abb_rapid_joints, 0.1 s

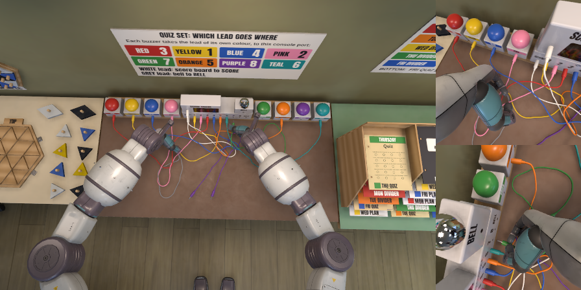R joints 90 23 -79 58 69 -59 144, 972 -68 55, 43 71 -56, 0 -62 -79, 0, tips 24 46 133, 27 71 136, 9 56 78. L joints 98 35 -87 68 81 -73 86, 864 181 93, -26 -54 -80, -57 -58 58, 10, tips 24 -36 133, 26 -80 135, 9 -55 93. Torso joints 492. Base. Camera 627 -4 1236, 22 0 -98, 2 -100 1
T_ROB_R: MoveAbsJ [89.9,23.0,-78.9,58.5,69.4,-58.6,144.1], vmax, fine, tool0;
T_ROB_R: g_MoveTo 0.0;
T_ROB_R: Set_thumb [24.5,45.9,133.3];
T_ROB_R: Set_index [27.0,70.7,135.7];
T_ROB_R: Set_middle [8.8,56.2,78.2];
T_ROB_L: MoveAbsJ [97.8,35.0,-86.8,68.0,81.1,-72.8,85.7], vmax, fine, tool0;
T_ROB_L: g_MoveTo 10.4;
T_ROB_L: Set_thumb [24.3,-36.5,133.0];
T_ROB_L: Set_index [26.0,-79.8,135.2];
T_ROB_L: Set_middle [8.8,-54.6,92.6];
Set_torso [492.3];
Set_base [0.0,0.0,0.0];

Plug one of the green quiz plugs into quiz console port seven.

T_ROB_R: MoveAbsJ [90.1,22.1,-78.4,56.1,71.6,-59.9,140.4], vmax, fine, tool0;
T_ROB_R: Set_thumb [26.5,55.0,128.5];
T_ROB_R: Set_index [28.6,61.5,130.1];
T_ROB_R: Set_middle [8.8,56.2,78.6];
T_ROB_L: MoveAbsJ [97.8,34.9,-86.8,67.9,81.2,-72.9,85.7], vmax, fine, tool0;
T_ROB_L: g_MoveTo 10.9;
T_ROB_L: Set_thumb [24.0,-35.6,133.0];
T_ROB_L: Set_index [25.5,-80.0,135.7];
T_ROB_L: Set_middle [8.8,-54.6,92.7];
Set_base [0.0,-0.2,0.0];
